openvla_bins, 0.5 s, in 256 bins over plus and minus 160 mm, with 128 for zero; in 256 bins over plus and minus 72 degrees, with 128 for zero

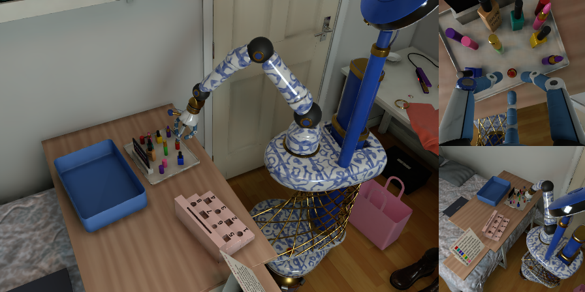R -175 -47 1845, -40 72 57, 26 -50 82, 38, tips 0 -27 146, 23 13 146, -23 14 146. Base. Camera 1326, 2 -72 -69

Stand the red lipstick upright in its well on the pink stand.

118 146 143 128 128 128 42 128 132 127 123 126 127 132 126 127 128 128 128
